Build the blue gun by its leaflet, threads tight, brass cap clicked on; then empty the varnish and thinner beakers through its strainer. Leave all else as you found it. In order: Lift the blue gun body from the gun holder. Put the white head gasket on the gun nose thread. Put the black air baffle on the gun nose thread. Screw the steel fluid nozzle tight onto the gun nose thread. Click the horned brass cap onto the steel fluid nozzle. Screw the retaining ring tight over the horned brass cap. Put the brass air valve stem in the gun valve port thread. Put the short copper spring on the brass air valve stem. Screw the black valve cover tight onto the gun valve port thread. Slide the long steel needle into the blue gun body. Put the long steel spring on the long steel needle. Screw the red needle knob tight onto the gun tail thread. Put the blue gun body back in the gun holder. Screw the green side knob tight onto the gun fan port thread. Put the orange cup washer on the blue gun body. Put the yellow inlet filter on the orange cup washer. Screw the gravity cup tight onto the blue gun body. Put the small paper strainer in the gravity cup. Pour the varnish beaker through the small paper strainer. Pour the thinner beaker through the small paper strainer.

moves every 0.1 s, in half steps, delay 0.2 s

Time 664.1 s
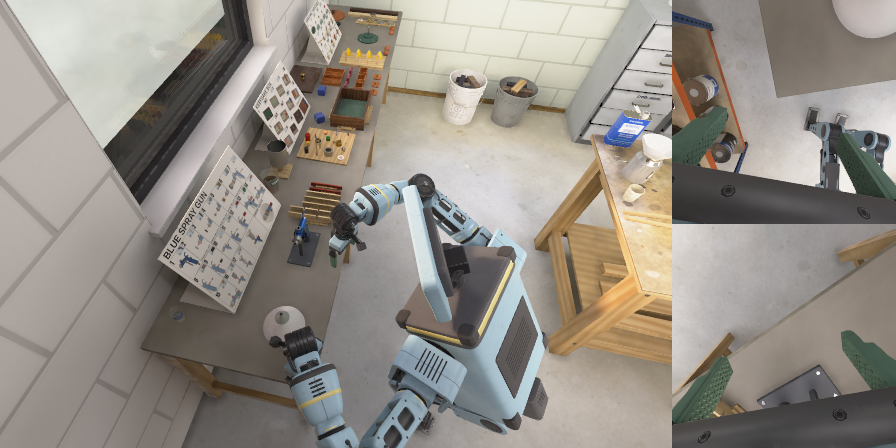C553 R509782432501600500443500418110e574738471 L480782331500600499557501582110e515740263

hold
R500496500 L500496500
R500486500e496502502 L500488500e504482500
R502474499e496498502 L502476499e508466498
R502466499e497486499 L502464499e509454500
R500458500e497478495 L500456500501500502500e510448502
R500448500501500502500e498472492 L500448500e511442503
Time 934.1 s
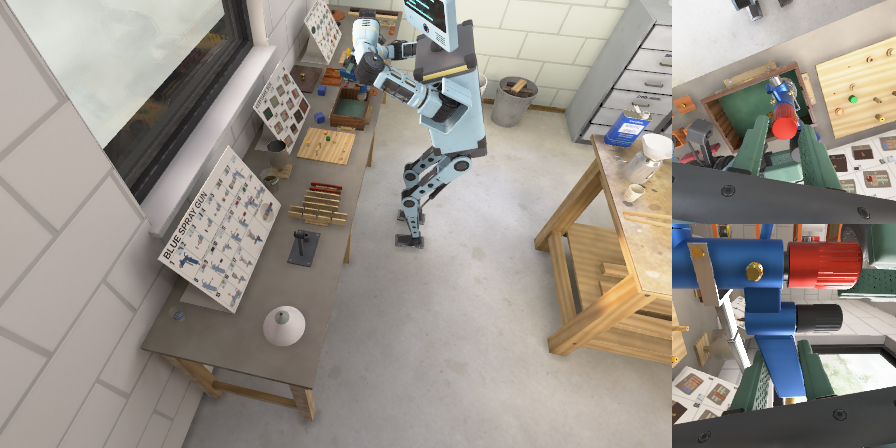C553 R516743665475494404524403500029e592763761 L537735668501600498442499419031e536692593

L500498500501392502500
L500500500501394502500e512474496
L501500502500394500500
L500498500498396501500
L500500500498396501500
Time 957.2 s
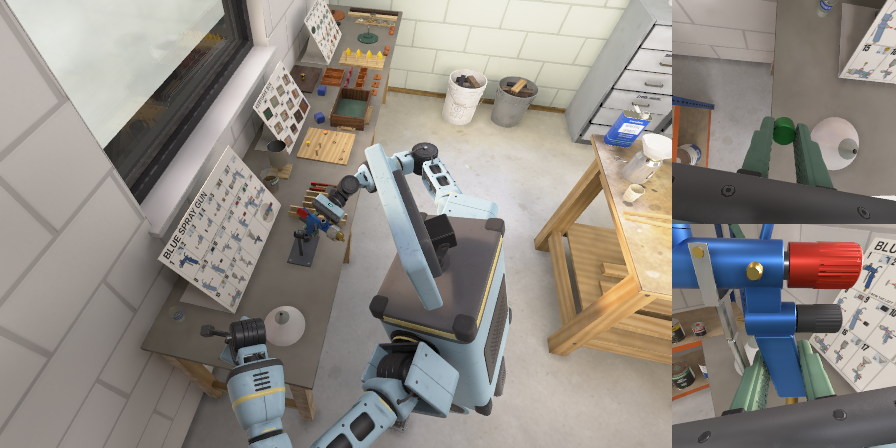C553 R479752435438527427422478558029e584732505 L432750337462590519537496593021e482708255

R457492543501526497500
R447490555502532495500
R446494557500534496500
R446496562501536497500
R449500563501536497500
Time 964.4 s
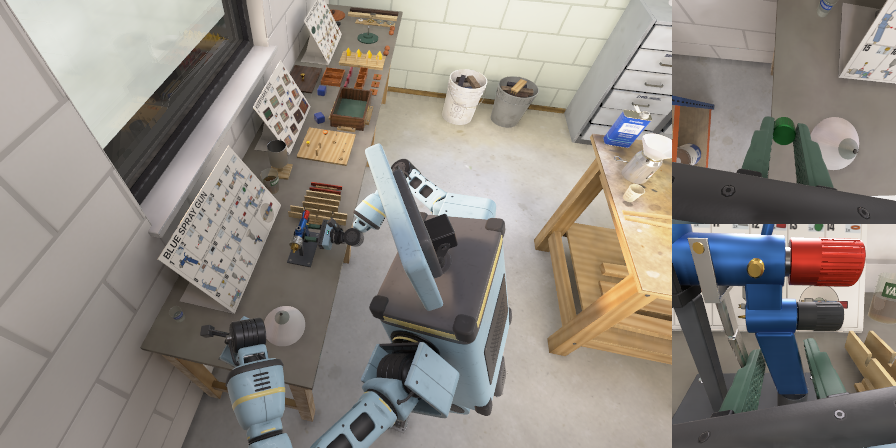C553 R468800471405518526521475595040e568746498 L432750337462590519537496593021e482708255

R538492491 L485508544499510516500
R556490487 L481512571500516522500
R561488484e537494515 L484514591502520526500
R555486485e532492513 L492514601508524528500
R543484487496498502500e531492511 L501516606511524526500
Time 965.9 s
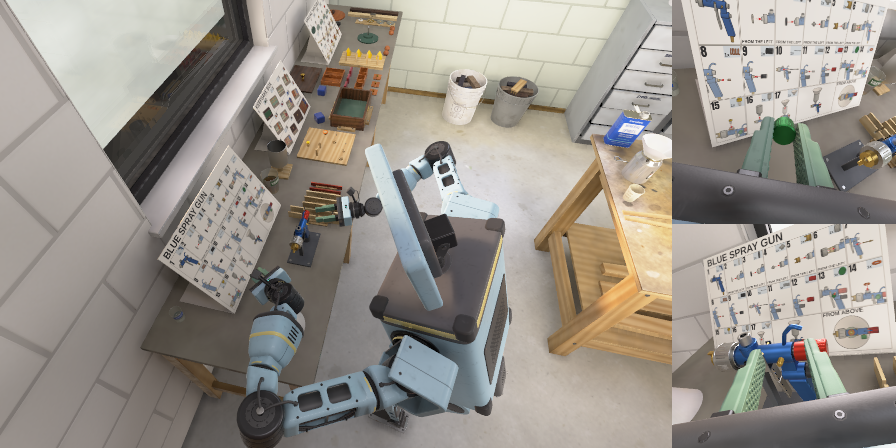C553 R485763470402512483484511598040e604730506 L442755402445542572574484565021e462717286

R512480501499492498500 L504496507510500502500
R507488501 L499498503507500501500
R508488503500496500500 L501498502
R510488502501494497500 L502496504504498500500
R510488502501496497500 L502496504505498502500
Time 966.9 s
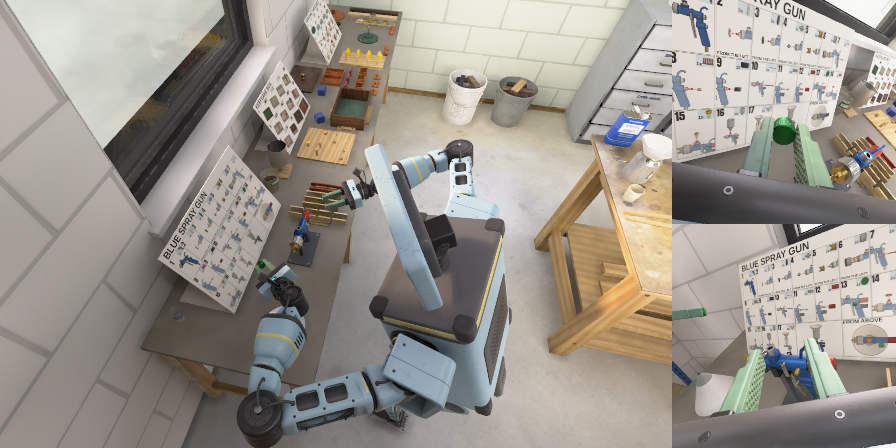C553 R492754471405515472474512596040e617728505 L444753405444531577574476563021e462723288

R509490500499496498500e513520495 L502498504504500500500
R512486505501496497500e521522493 L502496504507500501500
R526482507503492494500 L500498500512496501500
R539472507503488489500 L499496498516494501500
R547464505505486488500 L498492496519494501500
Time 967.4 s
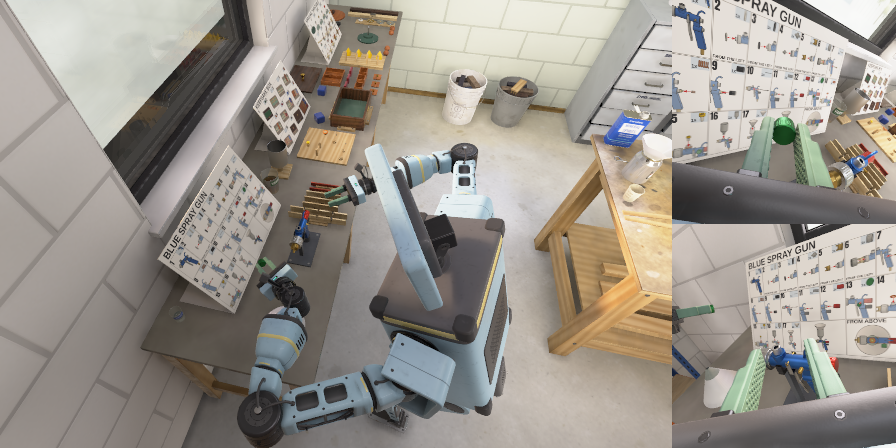C553 R495751472407519468470513594040e622731503 L444753406443526578573472563021e461727288

R554464504508486485500 L496494493519492501500
R569466507511486478500 L488496481523486501500
R582466511513486473500 L483500468528480501500
R590472512516488469500 L478508453528476501500e513540477
R590478512516492467500 L473514440525474500500e516534474
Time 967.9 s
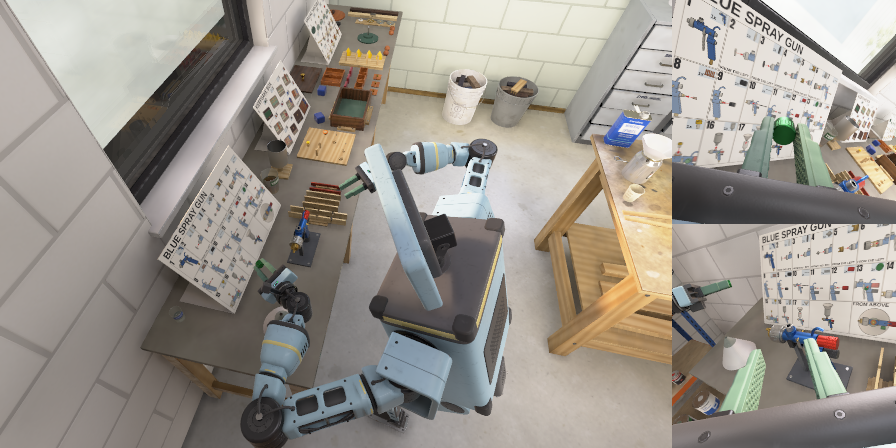C553 R513742474417537458460511591040e636720498 L442751402434510574566460564021e463737285

R586484514518498466500 L468524426521470501500e517534468
R585488517518500466500e542458464 L470532416515468499500e521534467
R583486517516502467500e540458464 L473536408512466501500e522526464
R583488516516504467500 L476542402507464501500e524522463
R580490515518508466500 L482548401503466501500e524520465
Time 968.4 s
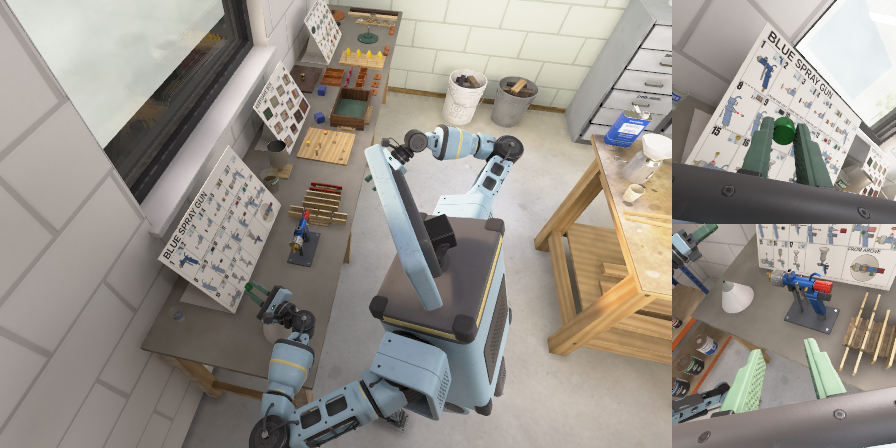C553 R536737478434567465460509591040e649709488 L434758381416498554546448571021e468745276

R579488518518510466500 L489548400500466500500e523514466
R578486516517510468500 L495548403497468499500
R577484514516512469500 L499542415495474498500
R572482512517512471500 L500530439495482498500
R560484512515512477500 L500520462496488500500
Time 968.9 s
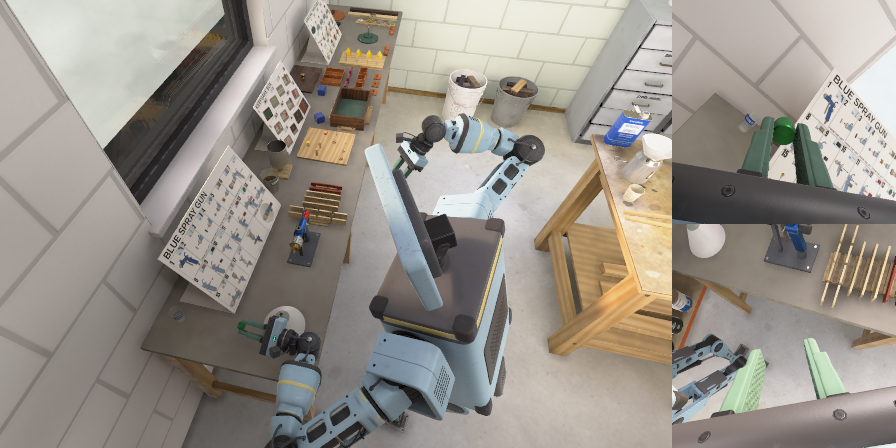C553 R560732482457589484471504596040e657699477 L431771354403499526522448583021e475749267

R540490508510508484500 L500512475497492499500
R522494504504506491500 L501508484497494499500
R508498503502502495500 L501504493
hold
hold
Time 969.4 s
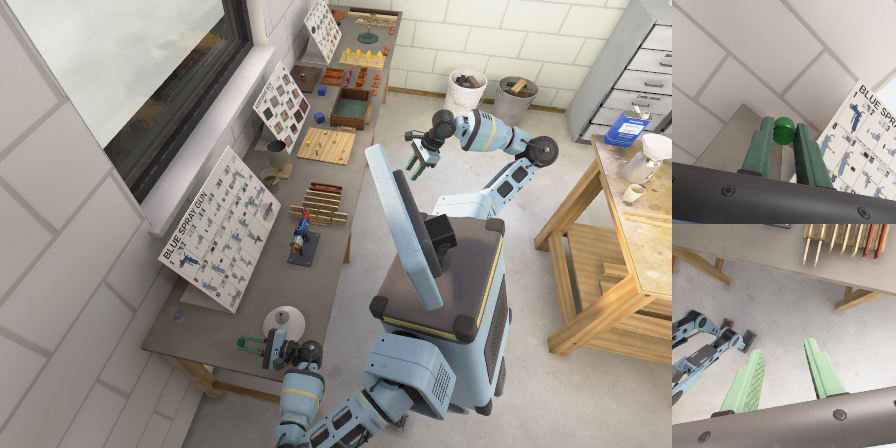C553 R568730483467594492477500597040e660694471 L431774348402500520517450585021e477750264

R500500500
hold
B500498500
B500495500
B499492500
B499490500
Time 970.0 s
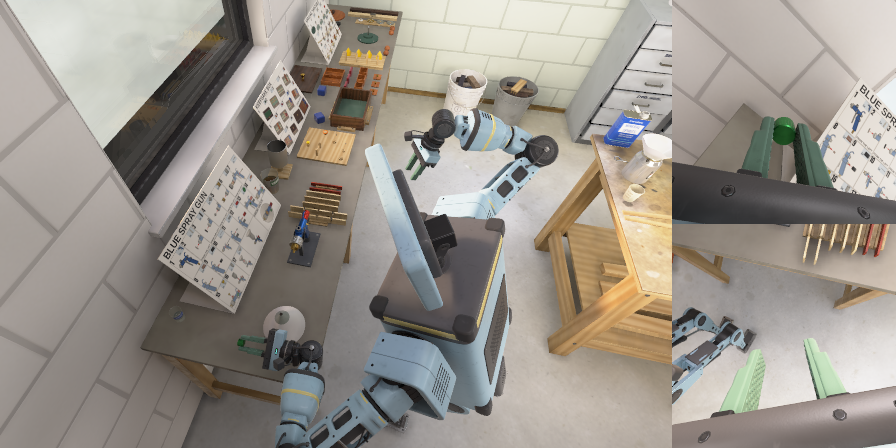C553 R568730484467594492477500597040e660694472 L432774350402500520518450585021e477750265

B499487500
B499484500
B499481500
B499479500
B499477500
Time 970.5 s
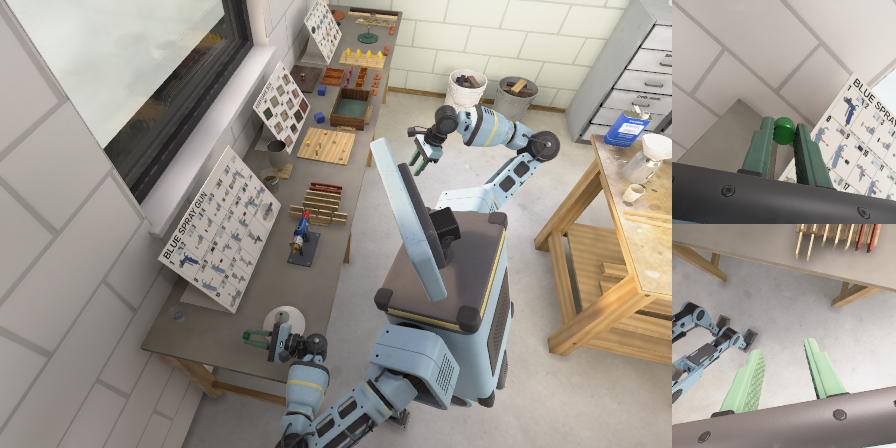C553 R572730490467594492477500597040e664694478 L436774356402500520518450585021e481750272

B498475500
B498472500
B498470500
B498469499
B498467499
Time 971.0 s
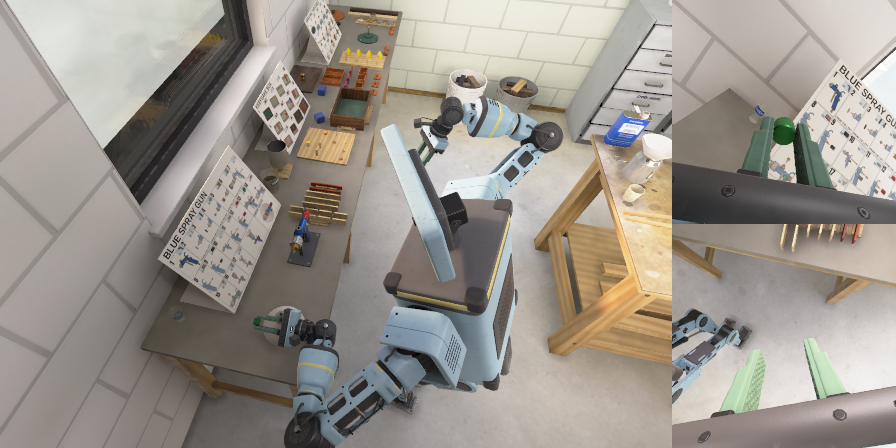C553 R579730503467594492477500597040e671694491 L443774368402500520518450585021e488750284

R500500500 B498465500
B498464500
B498463500
B498462500
B497461500
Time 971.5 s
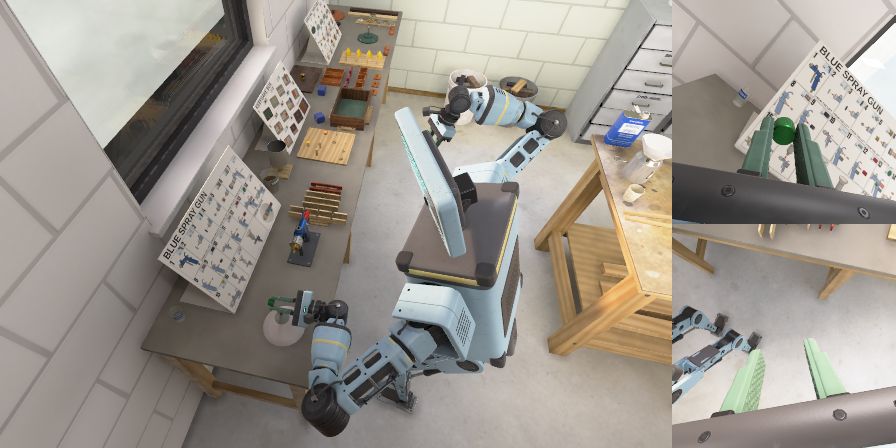C553 R589730520467594492477500597040e681694507 L453774385402500520518450585021e498750301

B497461500
B497461500
B498460500
B498460500
B498461500
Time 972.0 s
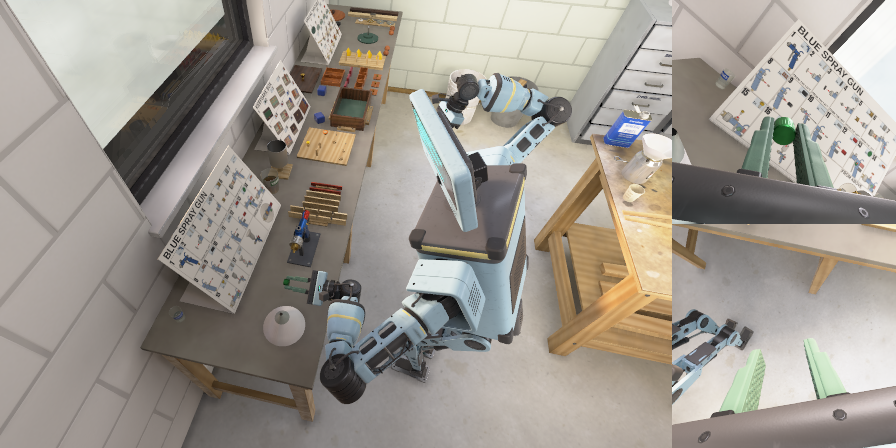C553 R601730540467594492477500597040e692694526 L465774406402500520518450585021e509750320

B497462499
B497462499
B498464500
B498464500
B498465500
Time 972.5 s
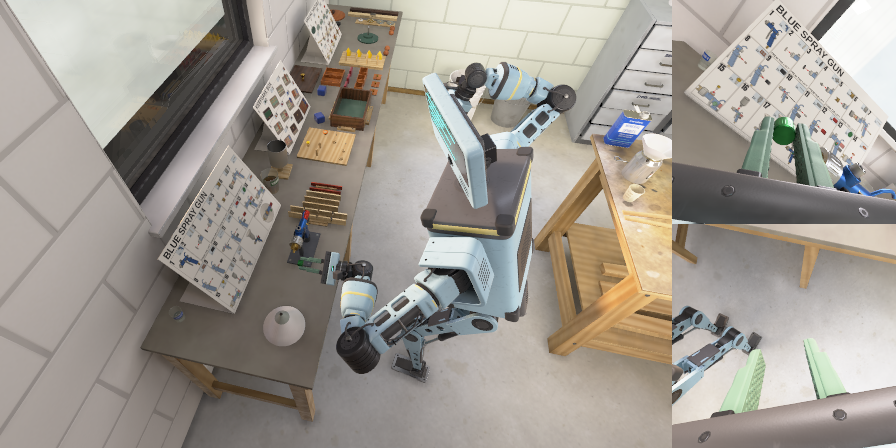C553 R611730556467594492477500597040e703694543 L474774422402500520518450585021e519750338

B498467500
B498469500
B498471500
B498473500
B498475500
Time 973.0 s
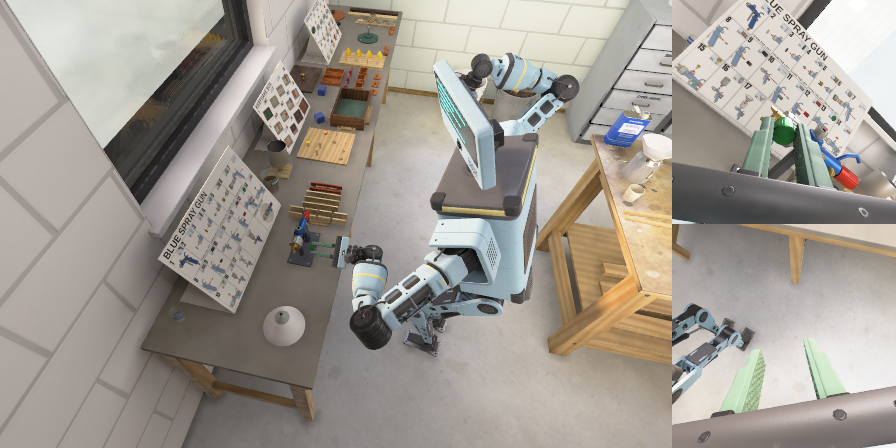C553 R621730573467594492477500597040e712694559 L484774439402500520518450585021e528750353

B499477500
B499480500
B499483500
B499485500
B499487500
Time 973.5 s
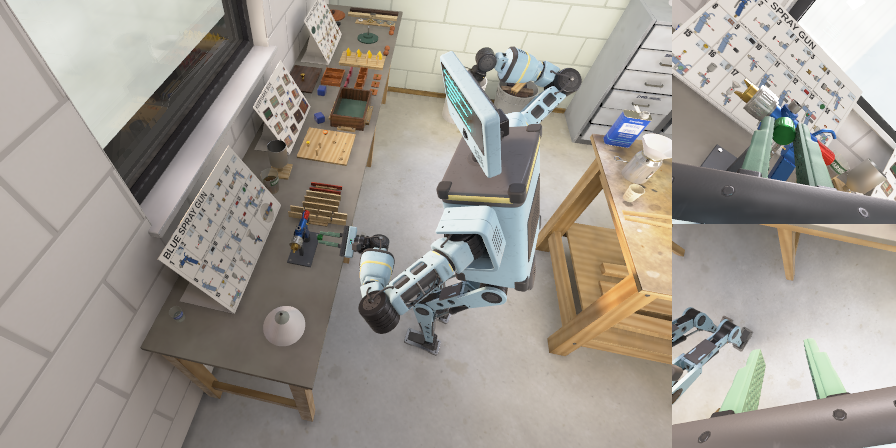C553 R626730582467594492477500597040e718694569 L489774448402500520518450585021e535750363

B499490500
B500493500
B500496500
hold
hold
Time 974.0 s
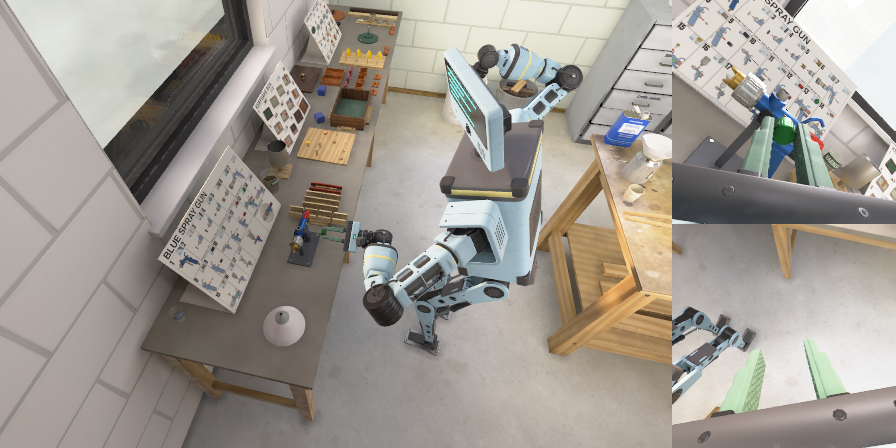C553 R629730586467594492477500597040e721694573 L492774452402500520518450585021e537750368

L488502520
L473504539
L464508539
L463512528
L466508518
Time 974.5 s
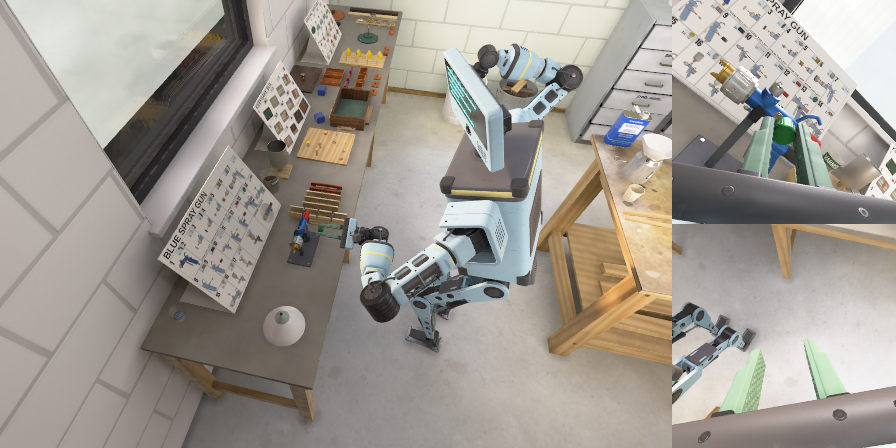C553 R629730586467594492477500597040e721694573 L487775458402500520518450585021e534752373

L473502509e492494511
L484500504
hold
hold
hold
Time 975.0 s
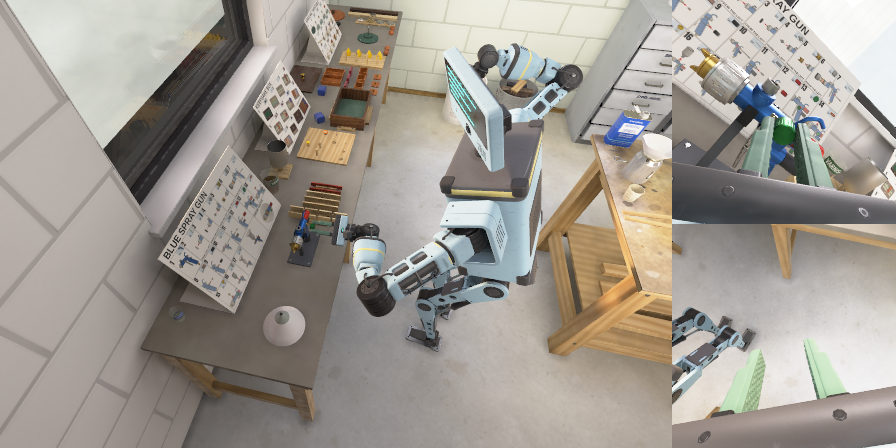C553 R629730586467594492477500597040e721694573 L481776461402500521518450585021e533752376

hold
L498506505
L495510512
L495510516500502500500
L497510515
L496512513
L495510512
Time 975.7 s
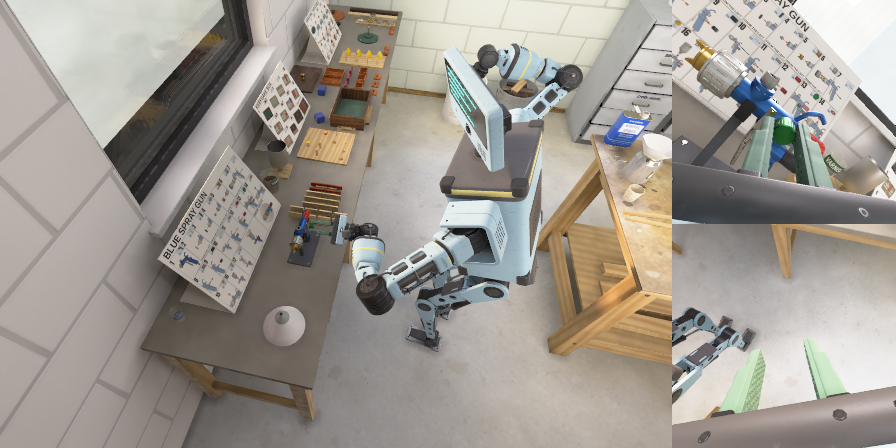C553 R629730586467594492477500597040e721694573 L480778463402500521519450585021e532753378

L497506508
hold
hold
hold
hold
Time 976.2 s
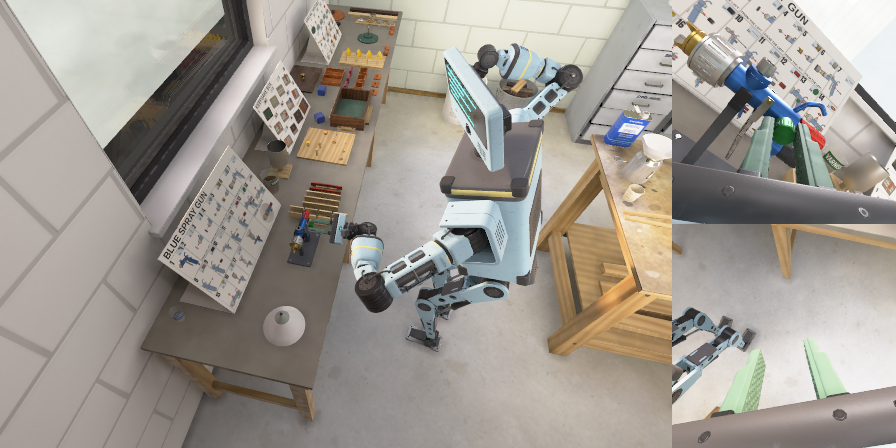C553 R629730586467594492477500597040e721694573 L479780465402500521519450585021e532755380

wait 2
L497500499
hold
L496500500
L494500501
L492498502
L490498503
hold
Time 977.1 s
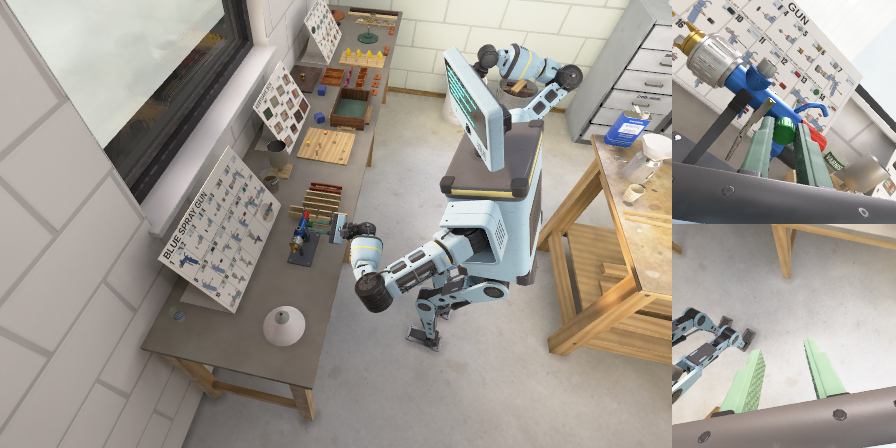C553 R629730586467594492477500597040e721694573 L478780465402500521519450585021e532754380

hold
hold
L495500498458500511500e491484505
L495500498415500519500
L495498498400498520500e485472510
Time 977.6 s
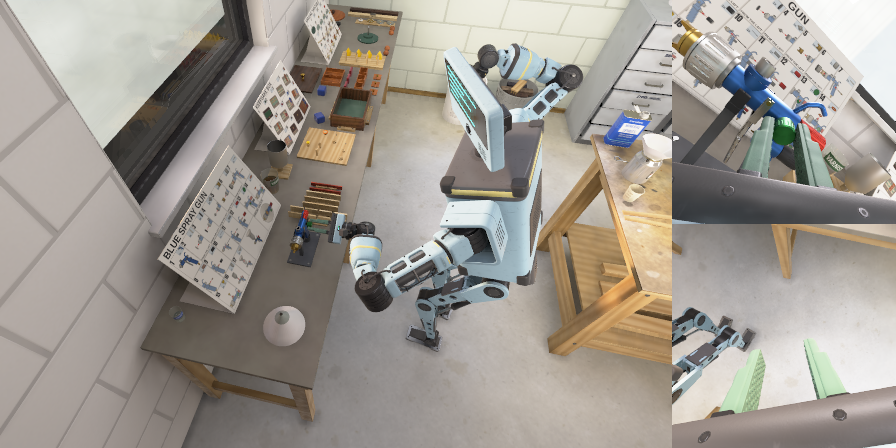C553 R629730586467594492477500597040e721694573 L478780466402500521519454587021e531753381

L495498498398498521500
L495498498397498522500e484470513
L495500498397498522500
L494498497397498522500e485468515
L495498496397498522500
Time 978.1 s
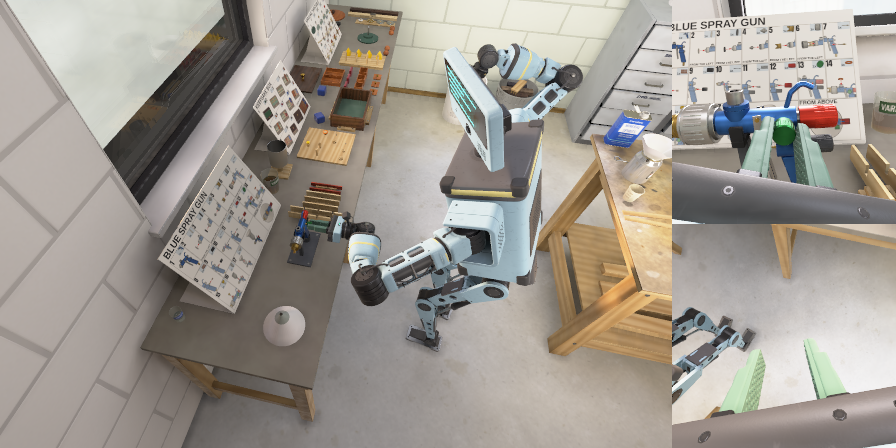C553 R629730586467594492477500597040e721694573 L478780466402500522518554582021e527746384

L495498496397498522500e486466521
L496500497398498521500
L496498497399498523500e486466525
L496498497399498523500
L497498499399498523500e487464532
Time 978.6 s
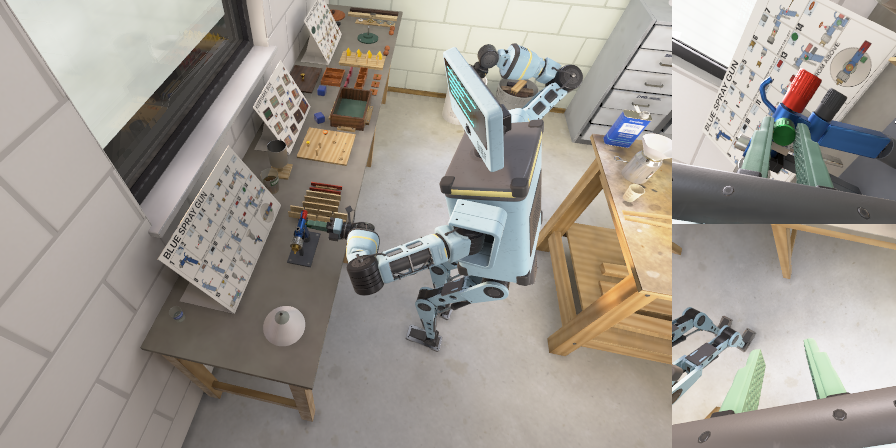C553 R629730586467594492477500597040e721694573 L477780466403501522503599512021e523737389

L497496499402498524500e491476523
L497496499404498523500e497490511
L497496499405498520500e500500500
L498496501403500521500e500498500
L498498501403500521500e500500500
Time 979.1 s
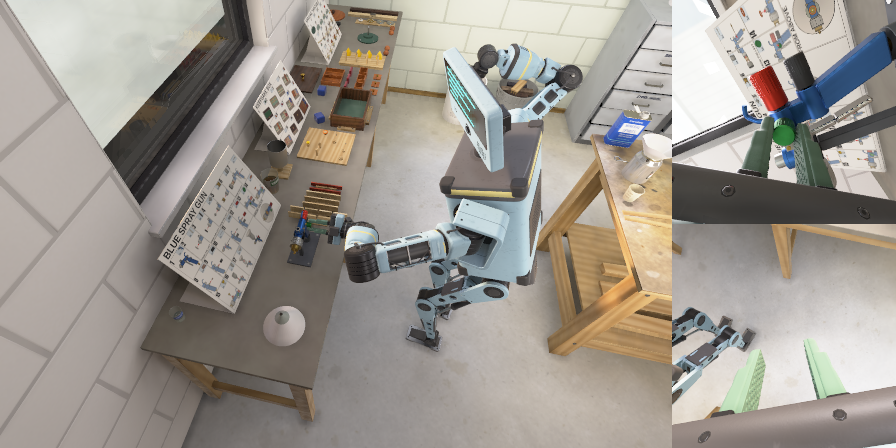C553 R629730586467594492477500597040e721694573 L477780465402501521485567428021e522732393

L499498503406500522500e499498503
L499498503405500520500e500502500
L501498502403500521500e500498500
L500498500403500521500e500496500
L500498500405500520500e500498500
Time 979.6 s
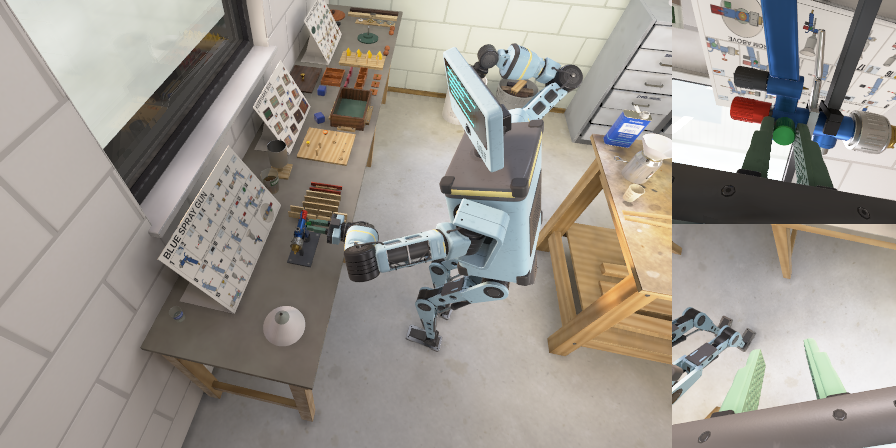C553 R629730586467594492477500597040e721694573 L477780465402500521480471406021e521732393

L500498500405500520500e501502497
L500498500403498521500e499500498
L500498500403498521500e498498505
L500498500403498521500e499498503
L501498502405498520500
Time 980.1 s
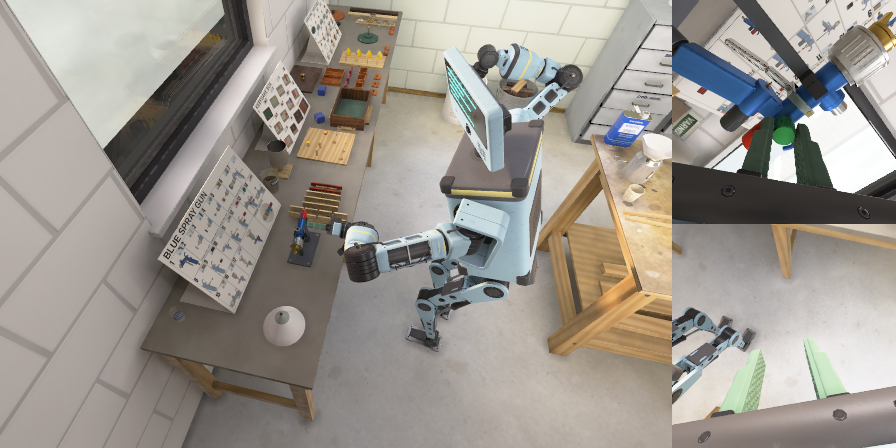C553 R629730586467594492477500597040e721694573 L477780465402500522491410458021e521731393

L501498502403498521500
L500498500401498522500
L500496500412498521500
L500496500450500512500
hold
